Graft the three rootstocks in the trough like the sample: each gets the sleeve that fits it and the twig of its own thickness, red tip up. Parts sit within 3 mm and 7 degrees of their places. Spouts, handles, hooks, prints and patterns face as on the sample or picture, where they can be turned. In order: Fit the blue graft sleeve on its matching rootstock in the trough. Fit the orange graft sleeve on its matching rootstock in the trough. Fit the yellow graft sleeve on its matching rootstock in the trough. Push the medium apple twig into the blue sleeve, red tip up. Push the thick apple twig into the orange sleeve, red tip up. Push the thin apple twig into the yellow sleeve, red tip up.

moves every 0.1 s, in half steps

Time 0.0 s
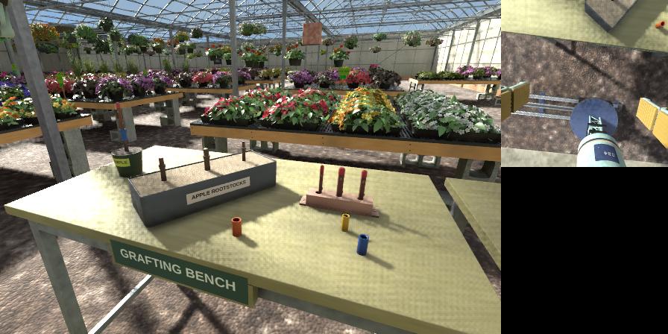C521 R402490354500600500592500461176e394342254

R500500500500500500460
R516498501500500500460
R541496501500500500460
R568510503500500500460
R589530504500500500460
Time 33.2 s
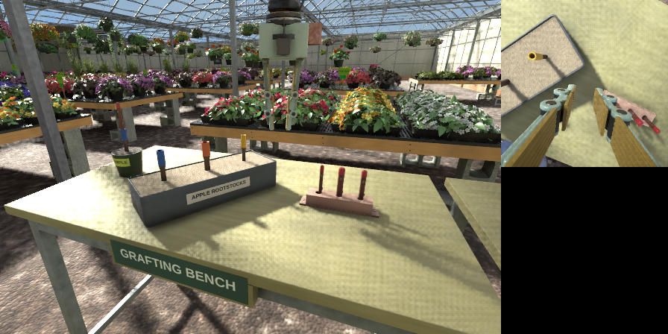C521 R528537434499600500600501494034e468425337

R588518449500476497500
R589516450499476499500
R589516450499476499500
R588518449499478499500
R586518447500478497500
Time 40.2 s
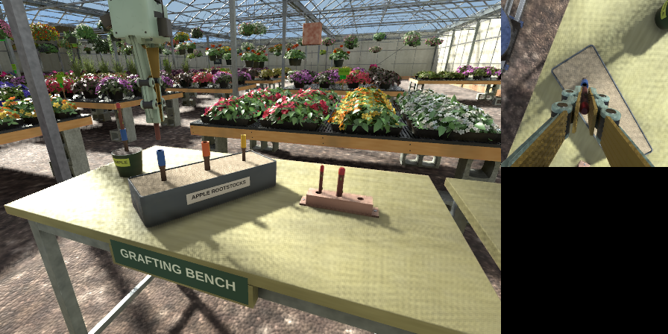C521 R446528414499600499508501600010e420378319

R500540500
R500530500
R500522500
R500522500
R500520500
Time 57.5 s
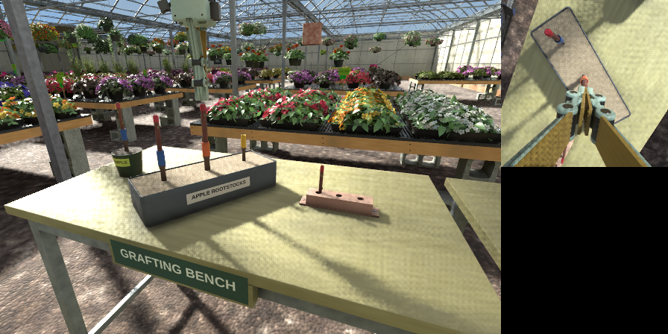C521 R472516433500600500508500600000e434392329

hold
hold
R500502500
R500504500
R500508500
R500514500
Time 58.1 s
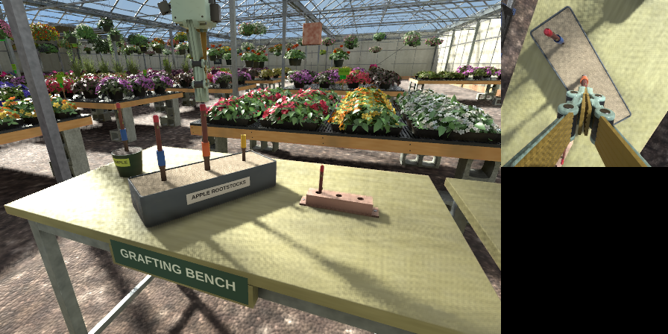C521 R472518433500600500508500600000e434392329

R500520500
R500520500
R500522500
R500528500
R500536500
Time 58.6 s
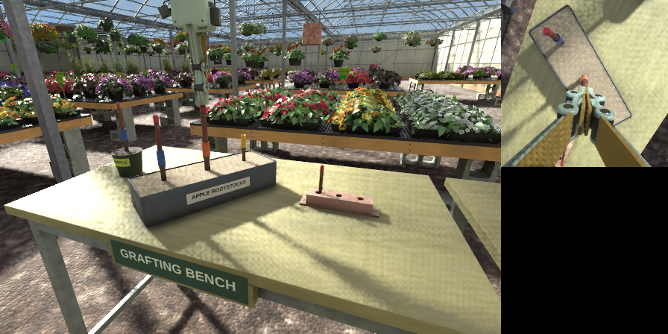C521 R472519433500600500508500600000e434393329

R500540500
R500544500
R500546500
R500550500
R500552500
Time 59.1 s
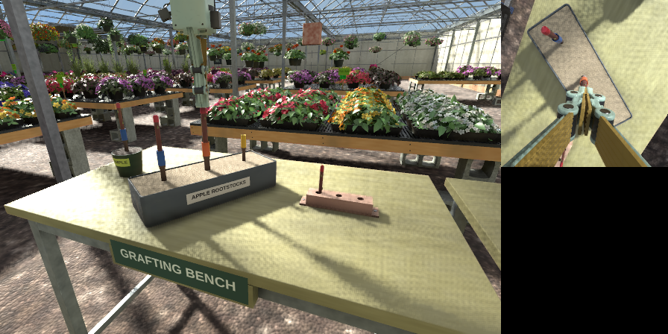C521 R472521433500600501508499600000e434393330

R500552500
hold
hold
hold
R500546500
R500550500
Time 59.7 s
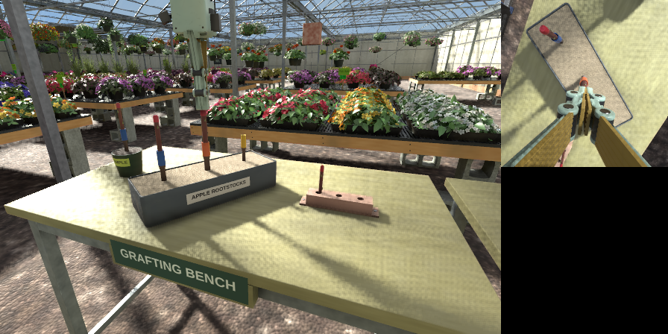C521 R472523433500600501508499600000e434394330

R500550500
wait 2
R500526500
R500504500
R500488500
R500474500
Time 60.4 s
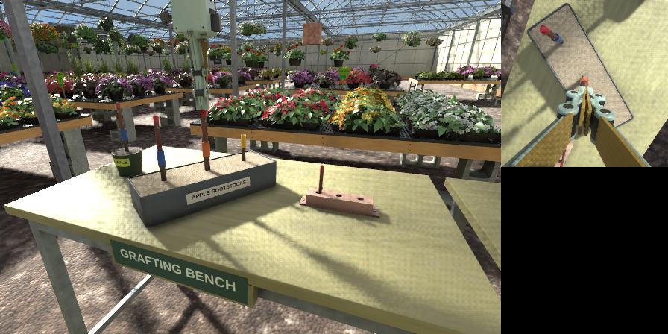C521 R472522433500600500508500600000e434394330

R500476500
hold
R500500500
hold
hold
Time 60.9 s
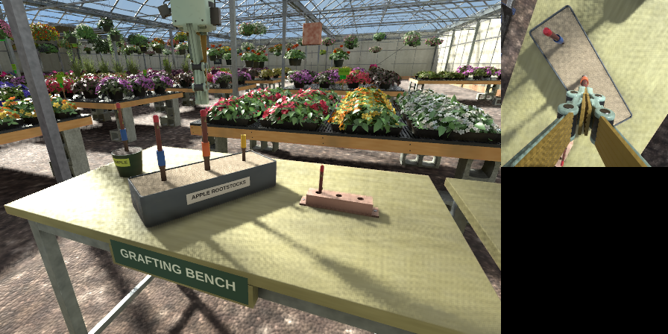C521 R472519433500600500508500600000e434393329

hold
R523496497500512500534
R548494491500524500500
R575508484501530501500
R590528480501530501500
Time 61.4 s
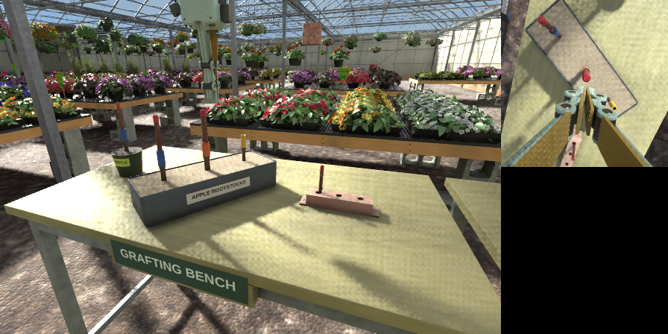C521 R481519431500600500522500597009e439394328

R599540480500530500500
R598544481500528500500
R598544481499528499500
R599546480500530497500
R598546481500530497500
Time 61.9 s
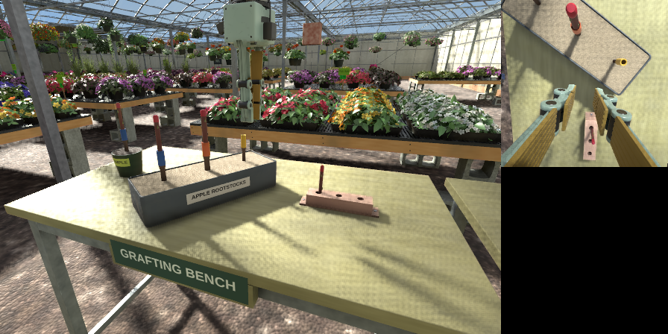C521 R508530426499600499548501588034e455404329

R596544480501530499500
R596544480501530499500
R596544480501528496500
R596544483501528496500
R596546483501528496500
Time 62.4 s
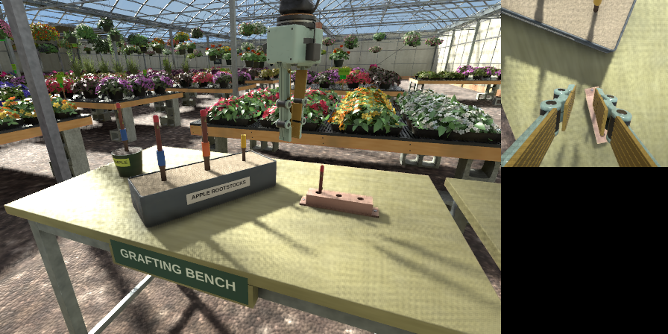C521 R534542421499600500570501571034e471418329

R593548483500530497500
R583548484500530497500
R562544489501530496500
R538532493501526496500
R516514496501516496500
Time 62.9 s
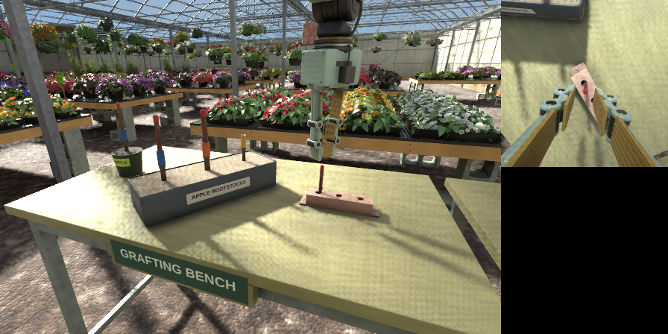C521 R553553417499600499587501549034e484432329

hold
R499500501
hold
R499506501500500500500
R497528500
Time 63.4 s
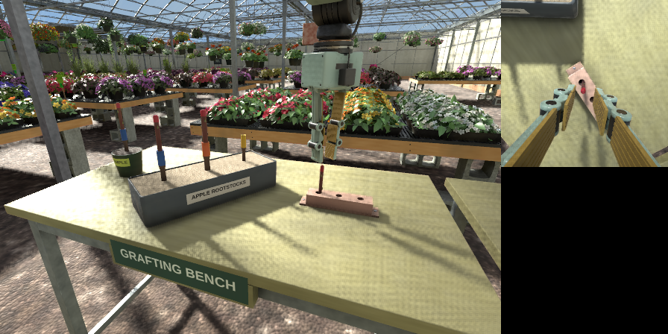C521 R553554417500600500588500547034e484432329

R496556499
R497580500
R497582500
R499568501
R500546500
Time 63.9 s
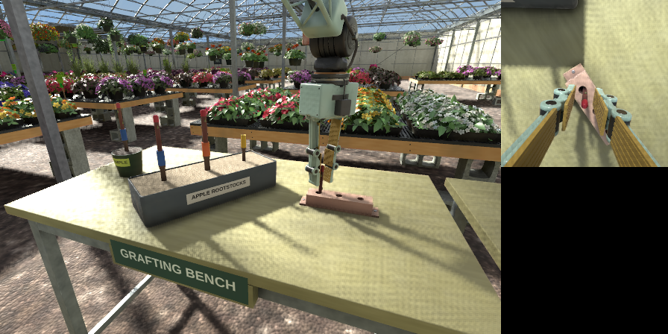C521 R553572417499600499588501547034e486440332

R500518500
R500506500
hold
hold
R500498500500500500466
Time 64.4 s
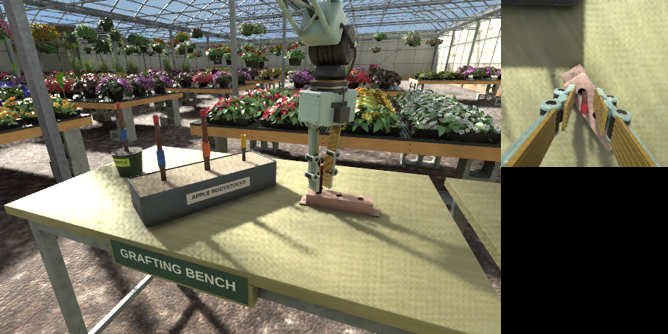C521 R553575417500600500588500547034e486441333

R500498500
hold
hold
hold
hold
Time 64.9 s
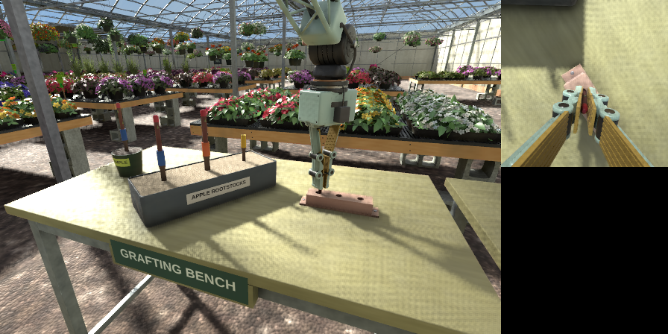C521 R553575417500600500588500547008e486441333

R500498500
R500482500
R500462500500498500500
R500438500500486500500
R496424501500474500500
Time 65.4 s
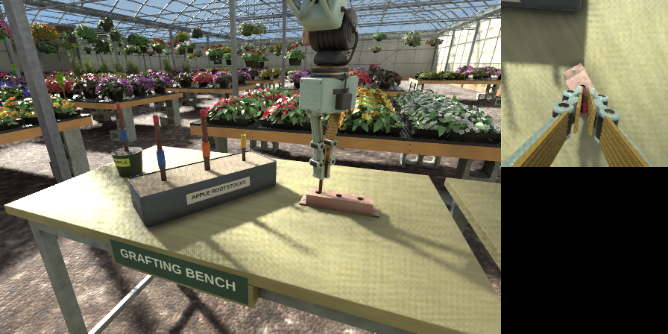C521 R553565417500600500585500553008e485437331

R476418513499468501500
R453418530499466501500
R434428544497466500500
R422432550497466500500
R420438553499468501500
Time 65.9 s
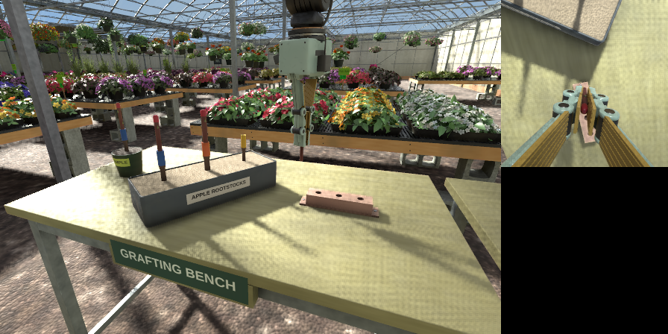C521 R537545426501600500564500577008e475426333

R417440553499468501500
R418440554500468503500
R418442554501466501500
R420442553500466503500
R418440551500468503500
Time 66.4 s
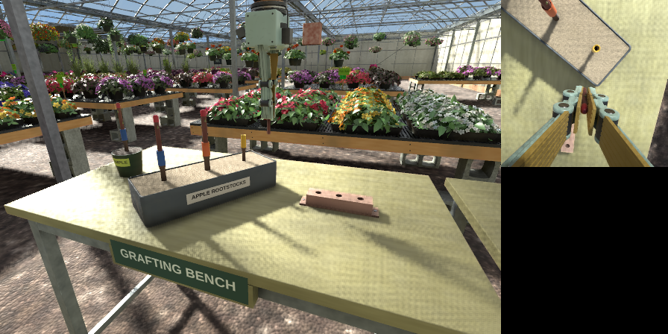C521 R516529441501600500537500593008e461421339

R418446551500468503500
R422452550501466501500
R439468541500466500500
R459486527499470501500
R479500513500482503500
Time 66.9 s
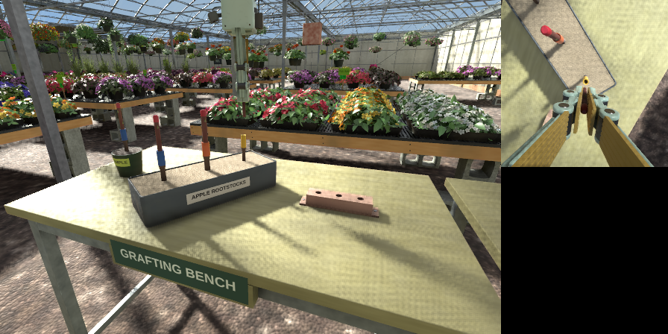C521 R499520451501600499509501600008e450422344

hold
hold
hold
R501518501
R501538501
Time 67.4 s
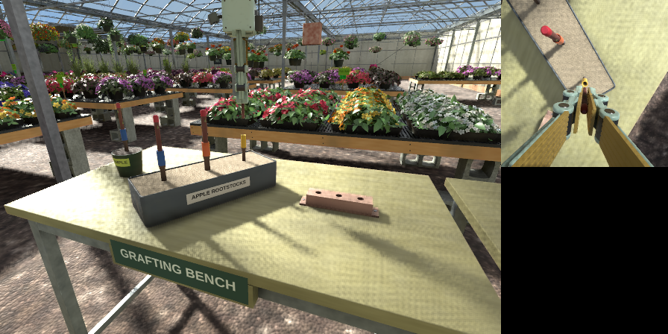C521 R499522451500600500508500600008e451423345

R500554503
R497552500
R499540499
R500530500
R500522500
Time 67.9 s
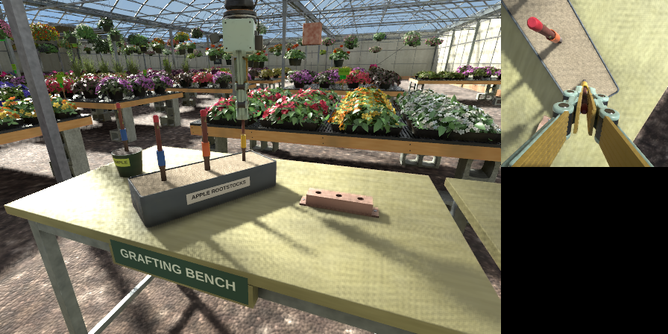C521 R499533451500600500508500600008e451426346

R500524500
R500520500
R500522500
R500528500
R500528500
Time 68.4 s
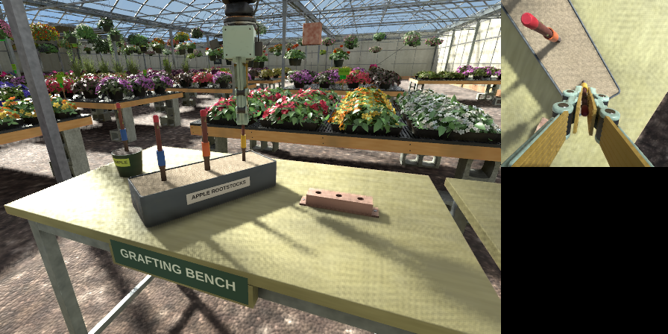C521 R499537451500600500508500600009e451426346

R500528500
R500528500
hold
R500514500
R500508500
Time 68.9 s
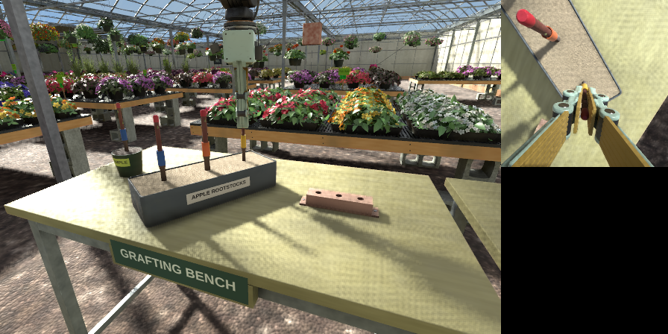C521 R499539451500600500508500600008e451427347

R500508500
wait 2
R500504500500500500511
R500502500
R500500500
R500494500
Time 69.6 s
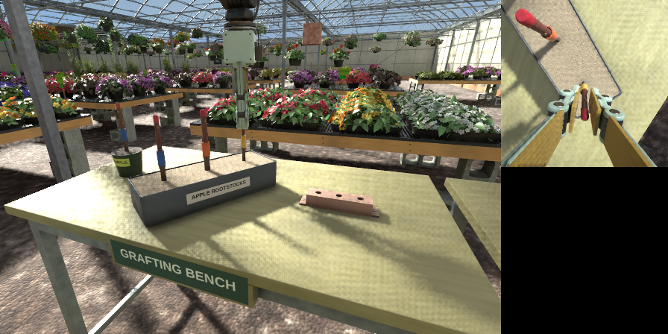C521 R499539451500600500508500600019e451427347

R500472500
R501446501
R501418499
R501408499
R500424500
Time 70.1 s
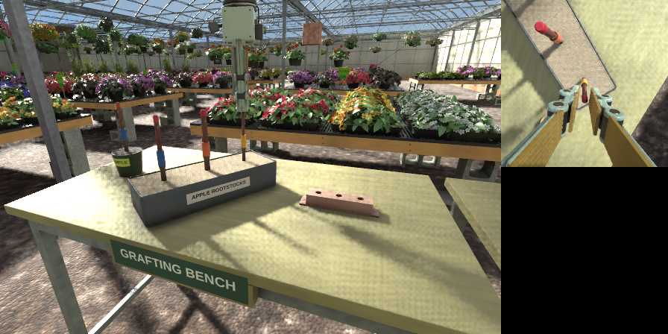C521 R499523451500600500508500600019e451422344

R501450501
R500478500
hold
hold
hold
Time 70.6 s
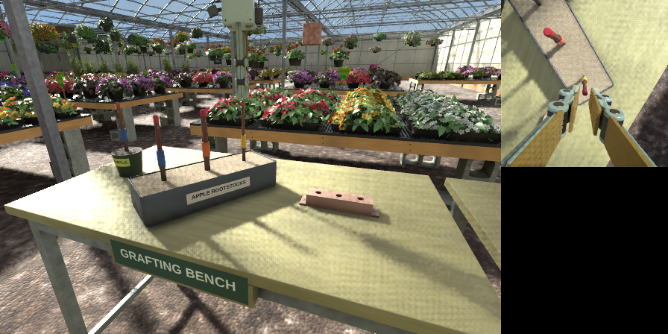C521 R499517451500600500508500600019e450422344

R500498500500500500481
hold
hold
hold
hold
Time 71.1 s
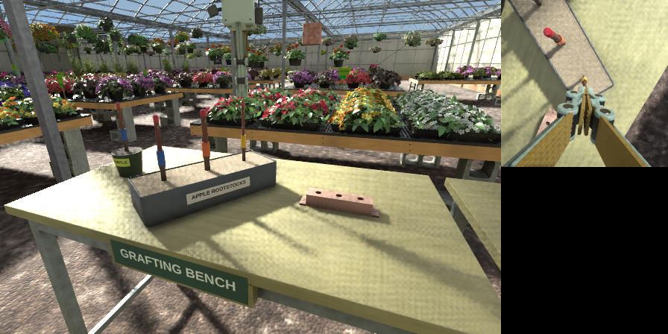C521 R499516451500600500508500600000e450422344

hold
R500502500
R500506500
R500510500
R500516500
R500520500
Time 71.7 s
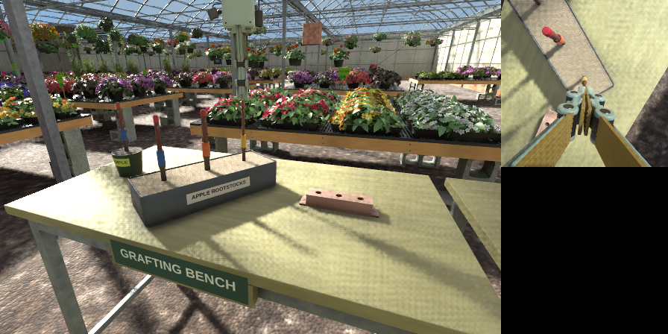C521 R499518451500600500508500600000e451422344

R500520500
R500520500
R500528500
R500536500
R500540500
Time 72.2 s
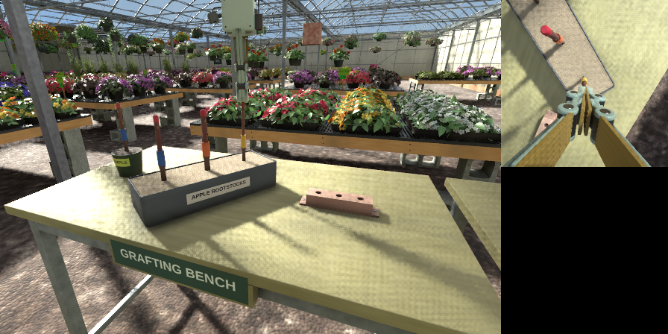C521 R499520451500600501508499600000e451422344

R500544500
R500544500
R500542500
R500542500
R500546500
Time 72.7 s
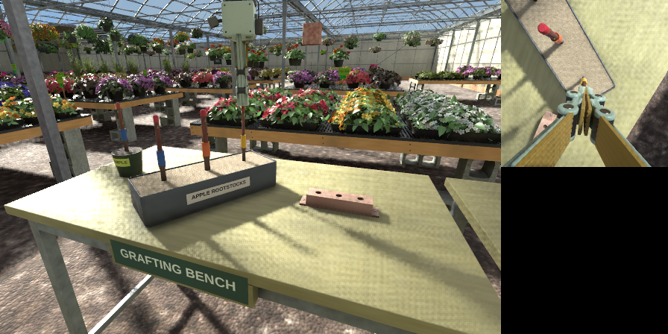C521 R499523451501600501508499600000e451423345

hold
hold
R500524500
R500504500
R500486500
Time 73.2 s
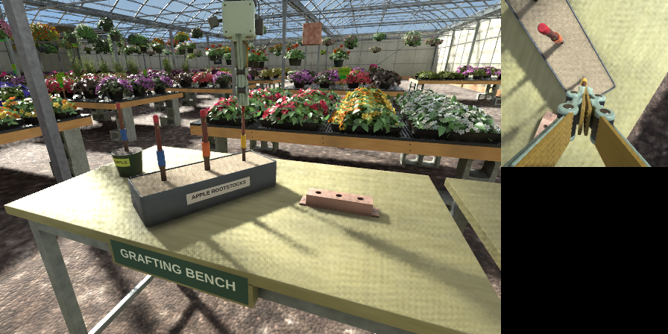C521 R499523451500600500508500600000e451423345

R499472499
R499476499
hold
R501502501
hold
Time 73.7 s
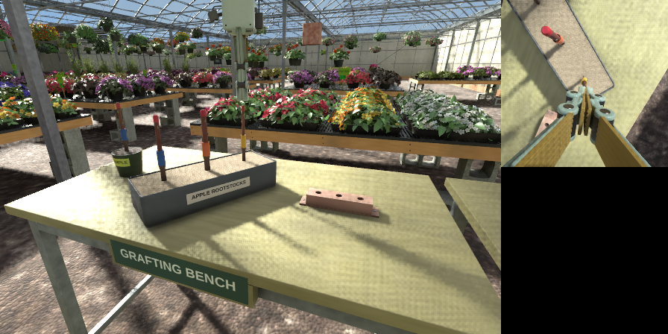C521 R499519451500600500508500600000e451422344

R500496500500500500540
R499484499500500500540
R496464493500500500540
R491442480500500500540
R487430468500500500540
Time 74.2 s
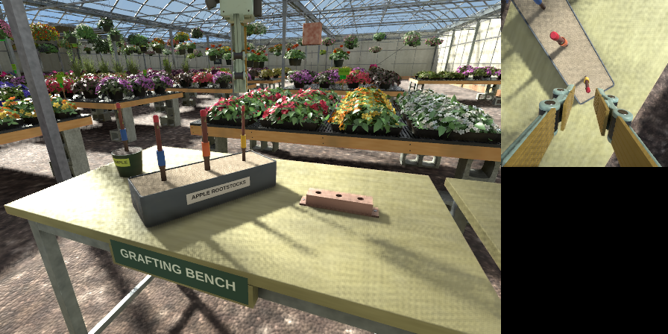C521 R498510448500600500508500600044e449418342

R483432460500500500540
R483442458499500501529
R486462466
R490478476
R494490489
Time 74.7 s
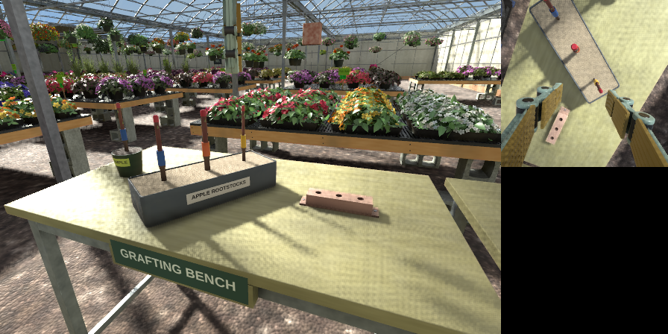C521 R494498440500600501508499600080e446402333

hold
R500502500
hold
hold
hold
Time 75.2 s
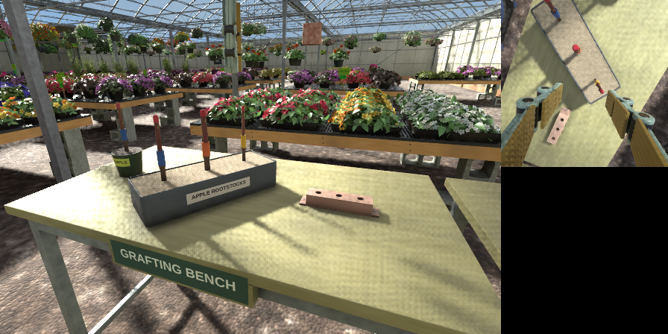C521 R494498440500600500508500600080e446402333

hold
hold
hold
hold
hold
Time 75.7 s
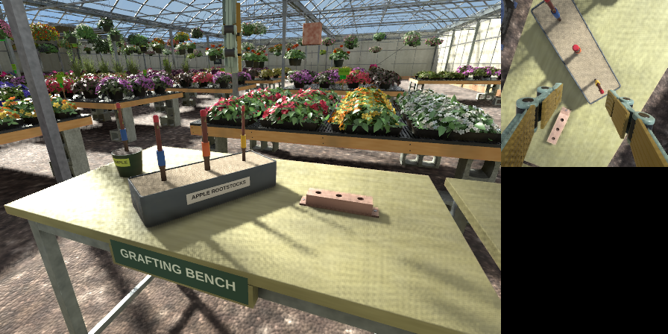C521 R494498440500600500508500600080e446403333

done
